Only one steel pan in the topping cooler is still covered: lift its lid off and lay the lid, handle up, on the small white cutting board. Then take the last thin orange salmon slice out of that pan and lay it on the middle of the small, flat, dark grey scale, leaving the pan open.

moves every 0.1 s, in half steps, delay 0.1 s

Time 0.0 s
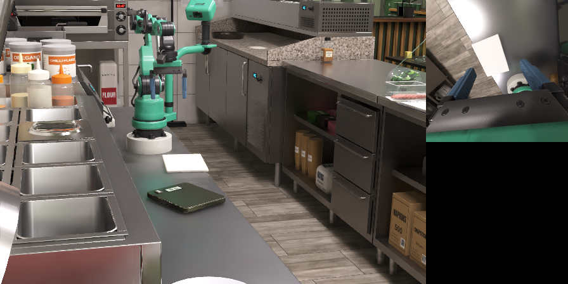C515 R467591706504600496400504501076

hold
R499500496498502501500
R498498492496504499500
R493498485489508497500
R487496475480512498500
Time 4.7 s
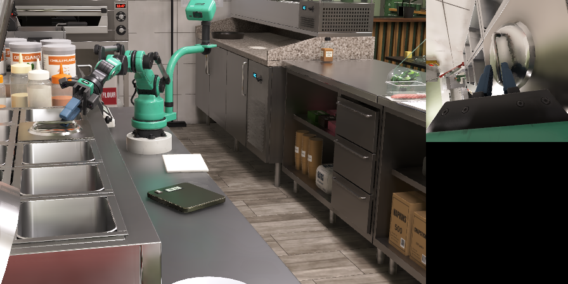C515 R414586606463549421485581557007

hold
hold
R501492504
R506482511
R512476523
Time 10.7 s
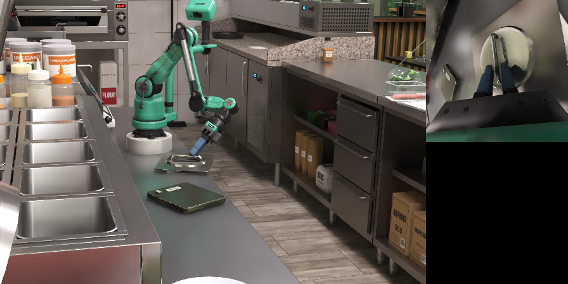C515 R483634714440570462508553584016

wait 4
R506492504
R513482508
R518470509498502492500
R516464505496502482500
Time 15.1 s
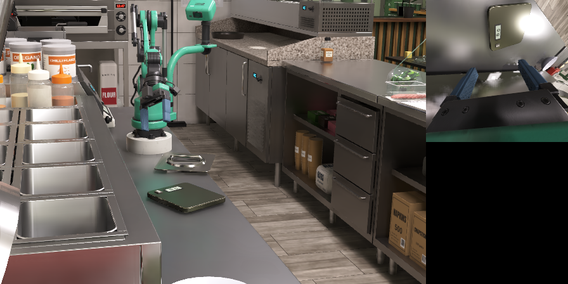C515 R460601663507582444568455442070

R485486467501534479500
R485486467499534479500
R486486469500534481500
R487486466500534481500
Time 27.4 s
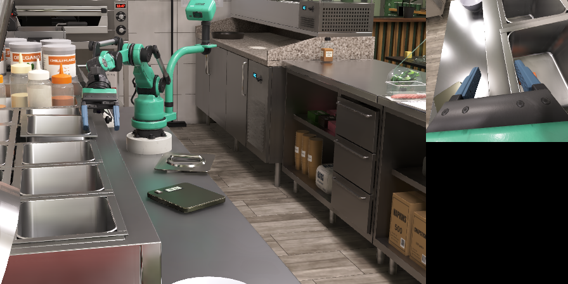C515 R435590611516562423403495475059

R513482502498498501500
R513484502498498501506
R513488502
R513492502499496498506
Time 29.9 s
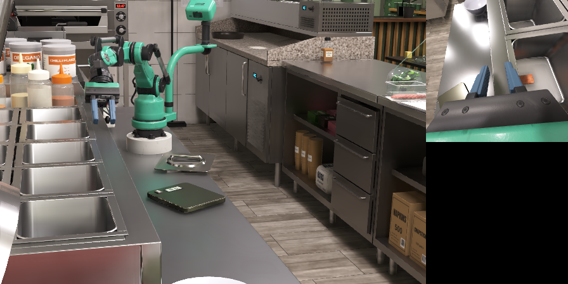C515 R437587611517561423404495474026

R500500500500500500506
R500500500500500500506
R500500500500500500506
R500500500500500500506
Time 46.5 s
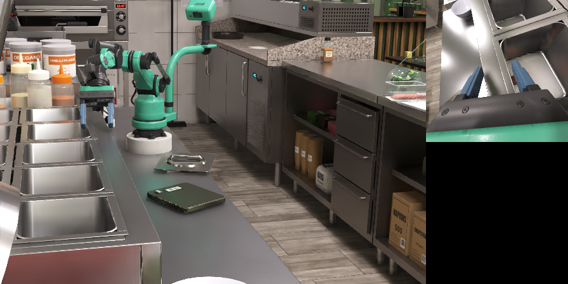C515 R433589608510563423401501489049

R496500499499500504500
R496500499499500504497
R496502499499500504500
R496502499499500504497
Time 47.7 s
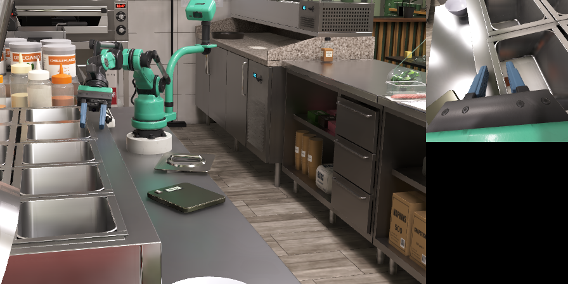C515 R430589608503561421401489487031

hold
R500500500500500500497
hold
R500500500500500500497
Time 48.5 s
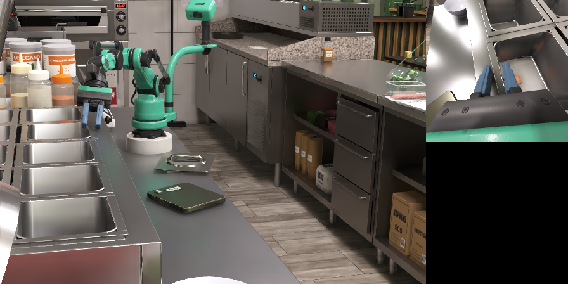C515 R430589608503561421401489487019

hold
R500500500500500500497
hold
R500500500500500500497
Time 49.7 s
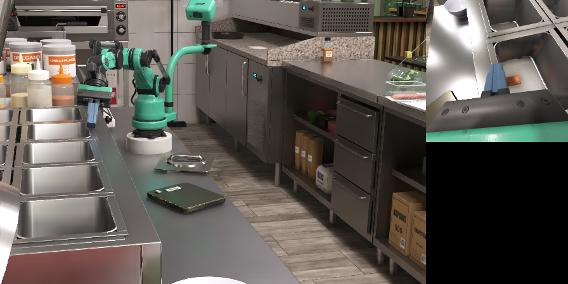C515 R430588608503561421401489488000

R501500491496514487500
R501502489495516485500
R501504491495516485500
R499504492495514485500
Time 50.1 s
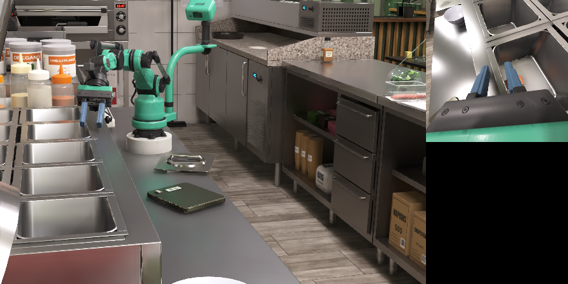C515 R430588606501559419400498498026

R500504494496510489500
R499508498
R500508500
R500508500
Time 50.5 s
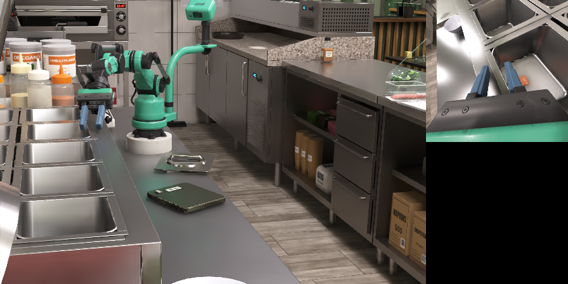C515 R430589605500557418400505504026

R500506500
R500504500
R500504500
hold
hold
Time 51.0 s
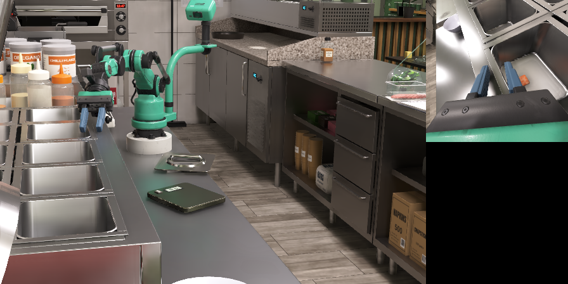C515 R430590605500556417400505504026

R500502500
R500500500501500502497
hold
hold
hold
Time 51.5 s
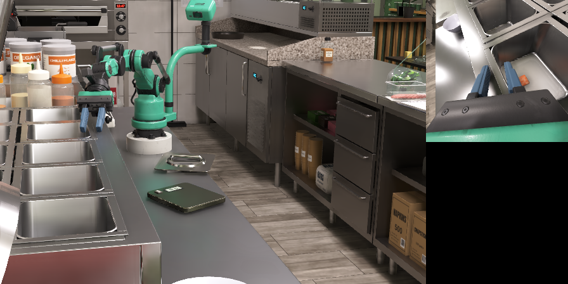C515 R430590605499557418400504504023

R498500501500500500497
hold
R500500500500500500497
hold
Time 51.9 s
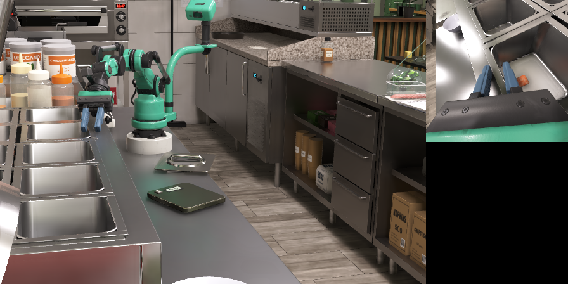C515 R430590605499557418400504504017

R500500500500500500497
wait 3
R500498500500500500497
hold
R500496500
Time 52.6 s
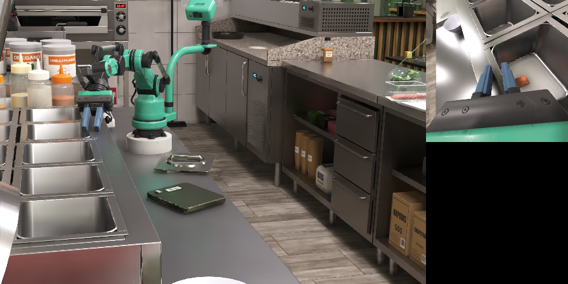C515 R430590605500556417400504503016

R500494500500500500497
R500494500500500500497
R500496500500500500497
hold
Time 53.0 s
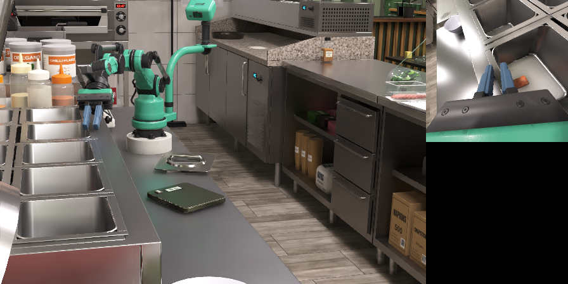C515 R430589605500556417400504503009

R500498500500500500497
hold
R500500500500500500497
R500500500500500500540
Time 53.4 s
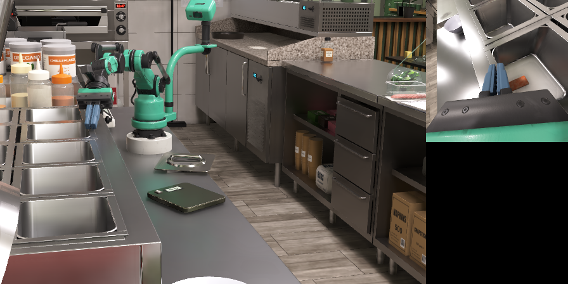C515 R430588605500556417400504503000

R503496503502498499540
R508494504503494497540
R513496506507490496540
R516498510507488496540
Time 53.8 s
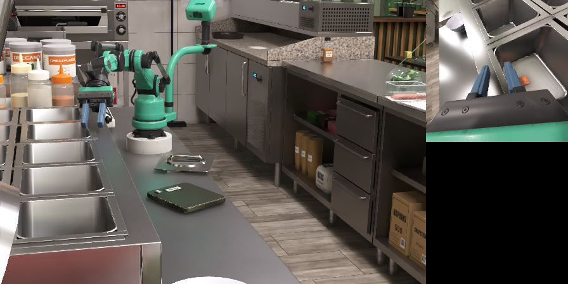C515 R431588606504559419400506499040

R518498511509486495536
R518498511508486493500
R518498509506488494500
R515498508505490496500
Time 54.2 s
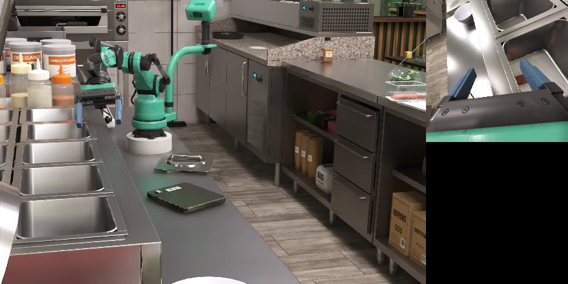C515 R435587608514562423401510490076

R510500505503492497500
R506500504
R503506501
R502512499
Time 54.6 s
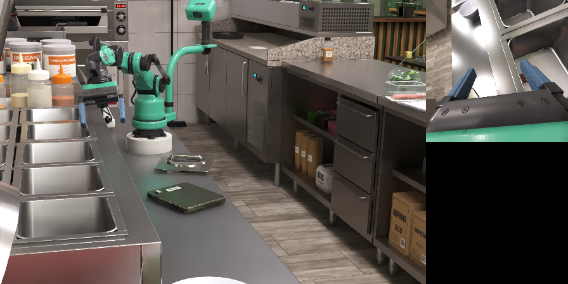C515 R437588609518563425402512487076

R500518500
R500522500
R500522500
R501520497502498499500
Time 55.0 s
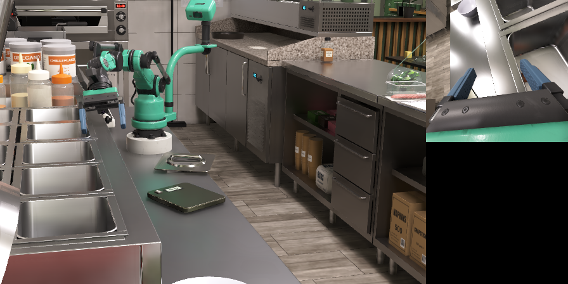C515 R437592609518563425402512487076

R504512501502496499500
R508504504500496500500
hold
R507500502500498500500
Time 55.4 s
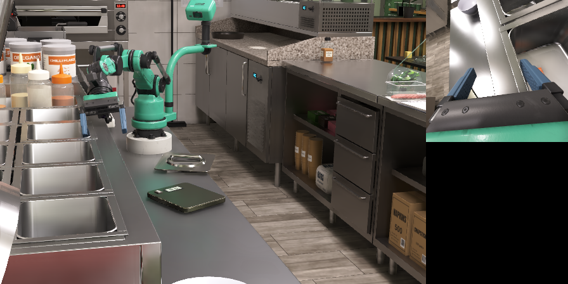C515 R437593609519563425402512485076

hold
hold
R506500500502500499496
hold
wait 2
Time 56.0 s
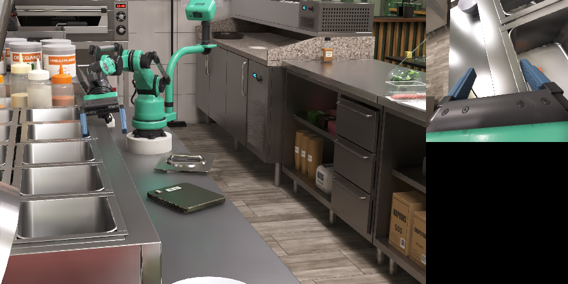C515 R437593609519564425402511485074

R507500502499500498496
hold
R509500501501500497496
hold
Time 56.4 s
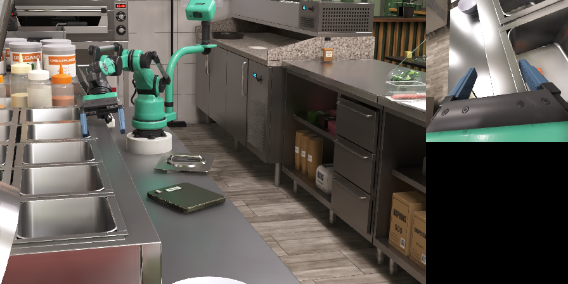C515 R437593609519563425402511485071

hold
hold
R511500501501500497496
hold
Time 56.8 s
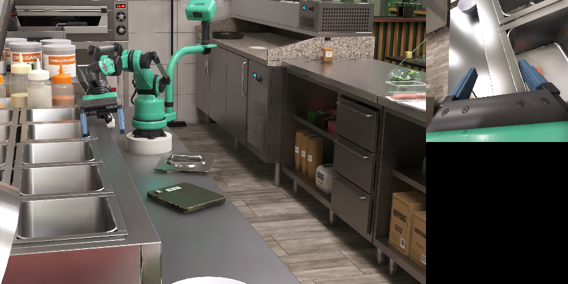C515 R437593609519564425402511485070

hold
R511500503
R511500503501498497496
hold
R511500503501500497500
hold
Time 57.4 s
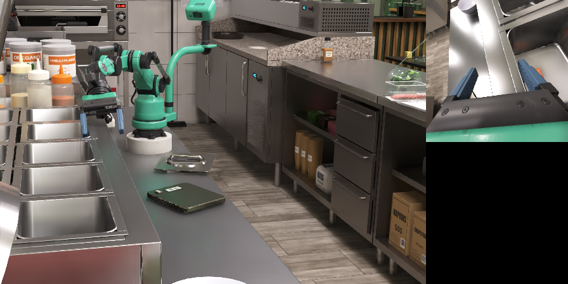C515 R436593609519563425402511484069

R511500503501500497506
hold
R513500502501500497506
hold
R513498502501500497506
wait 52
R513496502
R513494502
R513490502
R513488502
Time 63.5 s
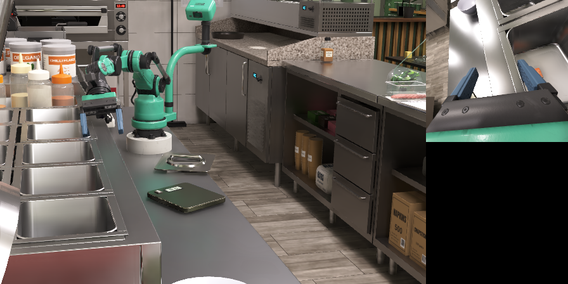C515 R436593609519564425402512485068

R513488502
R513488502
R513486502
R513486502
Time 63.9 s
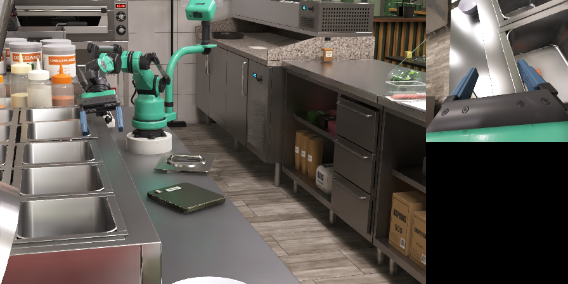C515 R436592609520564425402512484068

R513486502
R513488502
R513488502
R513488502
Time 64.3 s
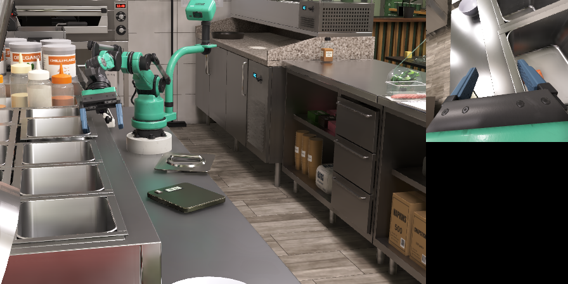C515 R436590609519564425402512485068

R513488502499500498506
R513488502
R513488502
R513490502
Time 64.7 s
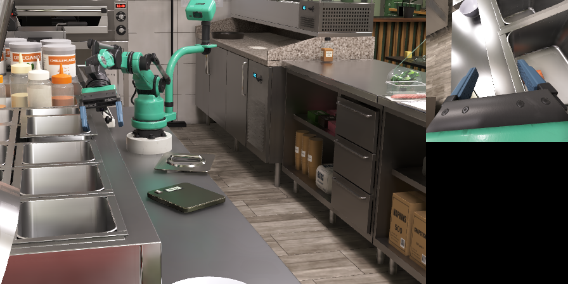C515 R436589609519563425402512485068

R513492502502498499500
hold
hold
hold
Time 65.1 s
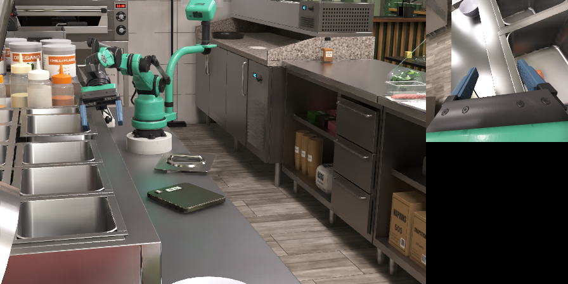C515 R436589609519564425402512485067

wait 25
R511496503
R511498501500500500500
R509498501500500500506
R509498501500500500506
hold
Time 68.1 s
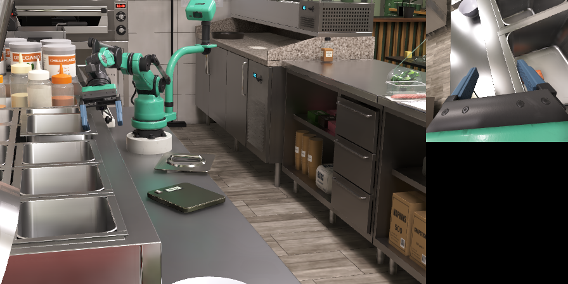C515 R436589609518564425402511485066

R509498501502500499506
hold
R509498501500500500506
hold
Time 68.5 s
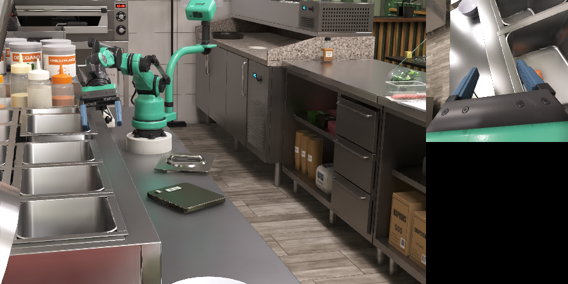C515 R436589609518564425402510485064

R509498501499500498506
hold
R509498501500500500506
hold
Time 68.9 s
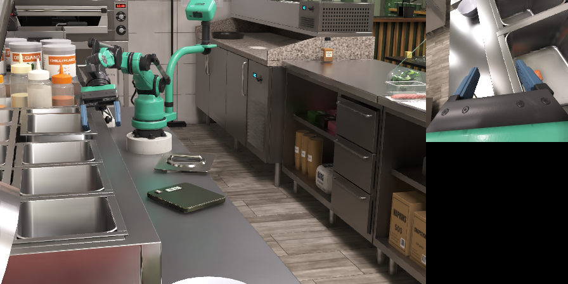C515 R436589609517564425402509485061

R509498501502500499506
R507498502
R507498502500500500506
hold
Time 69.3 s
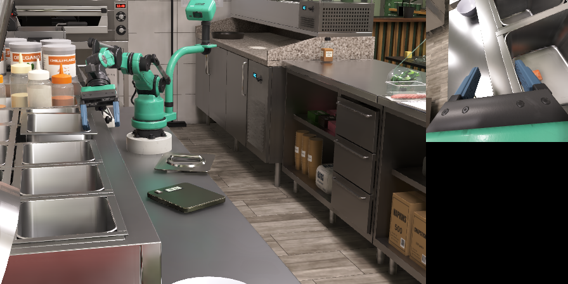C515 R435589609516564425401508486059

R509498501500500500506
R506498500
R507498502500500500506
hold
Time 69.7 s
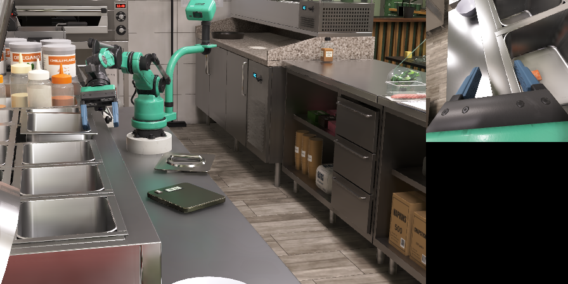C515 R435589609516564424401508486056

R509498501500500500506
R506498500
R507498502502500499506
hold
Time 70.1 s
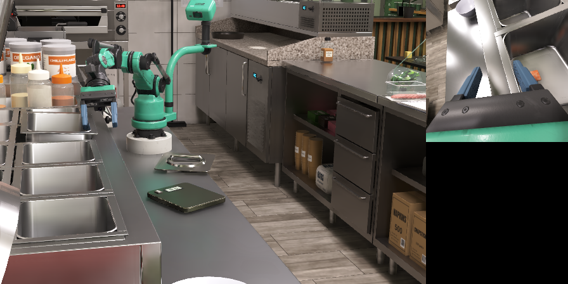C515 R435589609515563424401507486054

R509500501500500500506
R506500500
R508498499500500500506
R506498500
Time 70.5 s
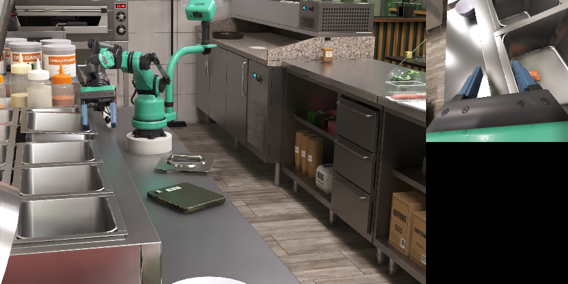C515 R434589609515564424401506486050

R508498499500500500506
hold
R509498501500500500506
hold
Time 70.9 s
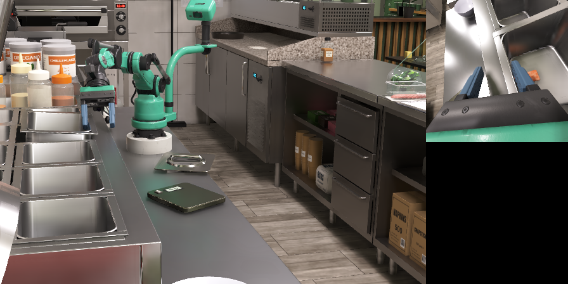C515 R434589609514564424401505486047

R509498501500500500506
hold
R511498501501500497506
hold
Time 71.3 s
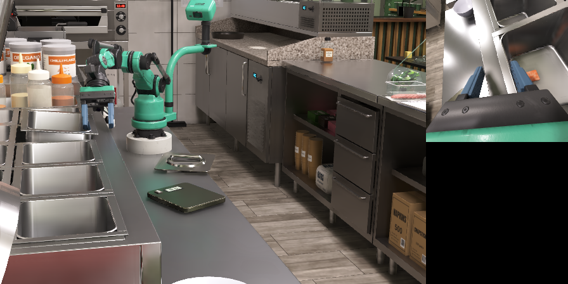C515 R434589608513563424401504487045

R511498501501500497506
hold
R511498503501498497506
hold
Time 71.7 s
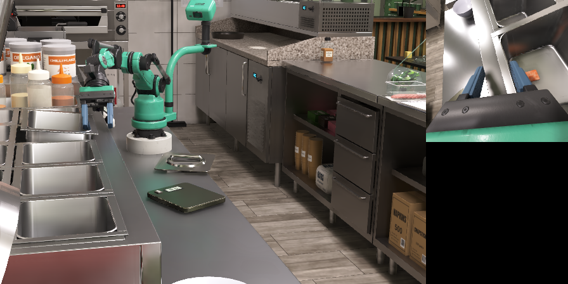C515 R433589608513564424401505487043

R513498502501500497506
hold
R513498502501498497506
hold
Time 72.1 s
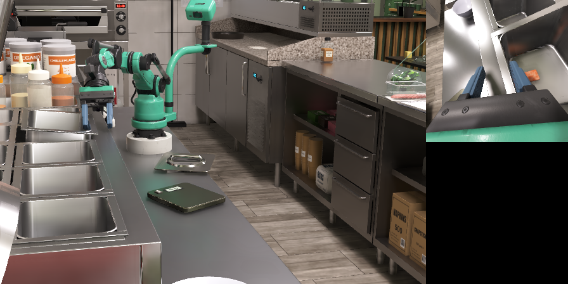C515 R433589608513564424401504487042

R513498502501498497506
hold
R513498502501500497506
hold
R513498502501498497506
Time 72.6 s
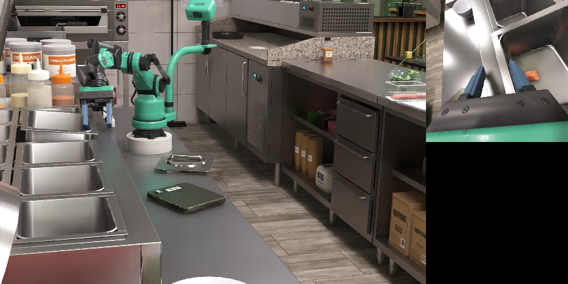C515 R433589608513564424401504487041

hold
R515498501501498497506
hold
hold
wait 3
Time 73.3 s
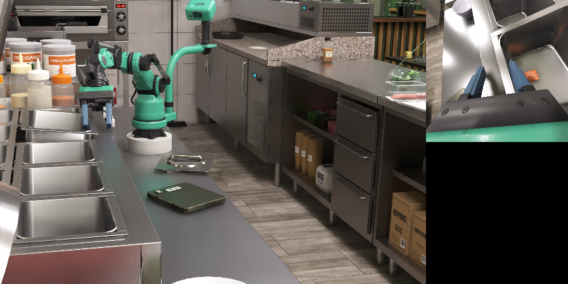C515 R433589608513564424401504487041

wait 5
R513498502
R513498502499500498500
hold
R513498500501500497506
R511498501
hold
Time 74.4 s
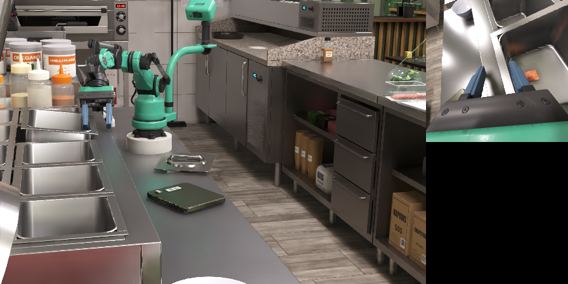C515 R433589608512564424401504488040

R511498501499500498506
R511498501499500498506
R511498501500500500506
R509498501500500500506
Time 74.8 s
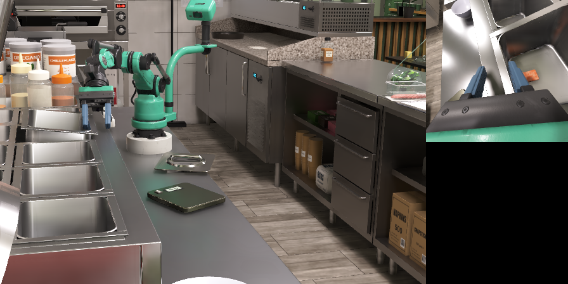C515 R433589608511563424401503488038

R509498501499500498506
R509498501499500498506
R509500501502500499506
R509500501502500499506
